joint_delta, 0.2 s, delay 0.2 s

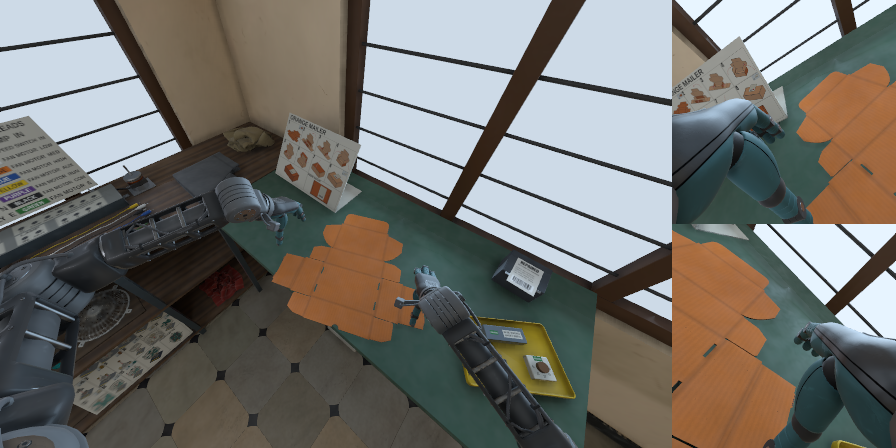R joints 43 26 -59 97 22 -74 50, 572 -55 69, 0 0 -100, 99 15 0, 96, tips 15 -33 109, 21 127 108, 4 129 109, -13 127 108. L joints 41 71 -40 115 57 -68 36, 540 343 209, 0 0 -100, -100 6 0, 93, tips 15 5 125, 21 -101 126, 4 -104 125, -12 -103 122. Torso joints 384. Base. Camera 229 35 725, 58 29 -76, 45 -89 0

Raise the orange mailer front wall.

R479499480456480561502500t500505503i500497502m500496503r500497502 L515404463423482528402490t500498499i500505500m500508500r500506500 B500500500
